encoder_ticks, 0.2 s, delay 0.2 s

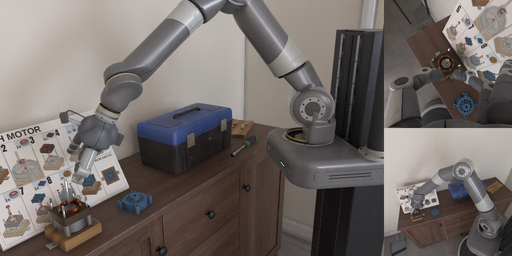R joints 17 30 33 104 -53 28 119, 727 101 174, 52 6 -85, 17 -98 4, 20, tips 0 -23 158, 30 123 158, 0 20 160, -30 123 159. Torso joints 723. Base. Camera 473 915 555, -7 -95 -31, -100 8 -3
2244,2394,2429,3233,1446,2362,3398,20,0,-23,158,30,123,158,0,20,160,-30,123,159,723,0,0,2048

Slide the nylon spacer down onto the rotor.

2294,2367,2466,3243,1484,2388,3341,20,0,-23,158,30,125,157,0,20,160,-30,125,156,723,0,0,2048
